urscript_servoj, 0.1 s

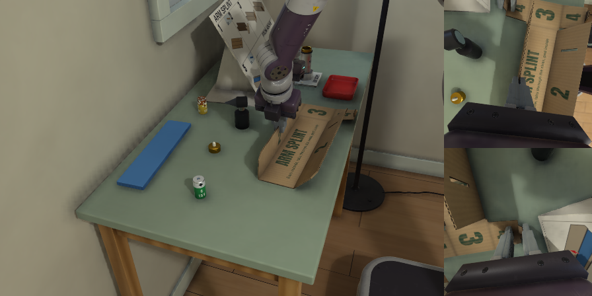R joints 4 71 -12 93 22 28 72, 528 -180 18, 4 17 -98, 99 -10 3, 22. L joints -11 49 14 91 49 30 52, 484 22 67, 2 -38 -92, -100 8 -5, 2. Torso joints 713. Base. Camera 282 863 620, 32 -75 -58, -93 -35 -6
servoj([0.0660, 1.2324, -0.2018, 1.6268, 0.3899, 0.4845, 1.2543]) # right
rq_move(196) # right
servoj([-0.1898, 0.8609, 0.2395, 1.5817, 0.8496, 0.5215, 0.9071]) # left
rq_move(249) # left
set_torso([0.713])
set_base([0.000, 0.000, 0.0000])

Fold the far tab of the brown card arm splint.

servoj([0.0641, 1.1993, -0.1741, 1.7014, 0.5089, 0.3752, 1.1255]) # right
rq_move(208) # right
servoj([-0.1954, 0.8754, 0.2498, 1.5728, 0.8770, 0.4994, 0.8954]) # left
rq_move(254) # left
set_torso([0.711])
set_base([0.000, 0.000, 0.0001])
